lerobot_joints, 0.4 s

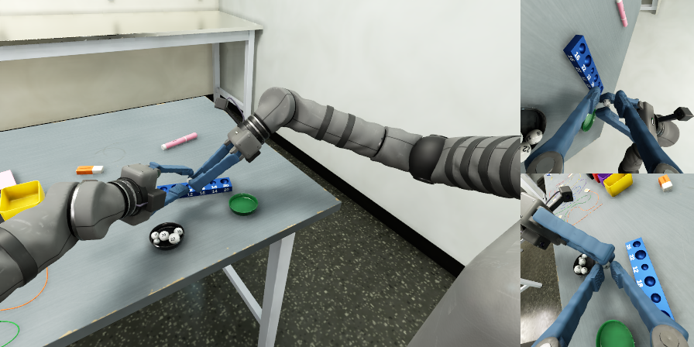R joints 54 27 -54 84 -108 73 -47, 603 19 72, 8 80 -59, 91 -30 -27, 12. L joints 60 48 -79 103 -110 20 75, 613 47 80, 50 -77 -40, 17 -36 92, 26. Camera 94 215 487, 66 -48 -58, -55 -83 6
{"right_j1.pos": 53.6, "right_j2.pos": 27.1, "right_j3.pos": -53.7, "right_j4.pos": 83.9, "right_j5.pos": -107.6, "right_j6.pos": 72.7, "right_j7.pos": -47.4, "right_grip.pos": 10, "left_j1.pos": 60.1, "left_j2.pos": 47.8, "left_j3.pos": -78.8, "left_j4.pos": 103.4, "left_j5.pos": -109.7, "left_j6.pos": 19.7, "left_j7.pos": 74.6, "left_grip.pos": 21}

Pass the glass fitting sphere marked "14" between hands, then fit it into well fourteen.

{"right_j1.pos": 53.6, "right_j2.pos": 27.1, "right_j3.pos": -53.7, "right_j4.pos": 83.9, "right_j5.pos": -107.6, "right_j6.pos": 72.7, "right_j7.pos": -47.4, "right_grip.pos": 8, "left_j1.pos": 61.6, "left_j2.pos": 52.4, "left_j3.pos": -78.6, "left_j4.pos": 103.8, "left_j5.pos": -94.7, "left_j6.pos": 20.1, "left_j7.pos": 60.9, "left_grip.pos": 21}
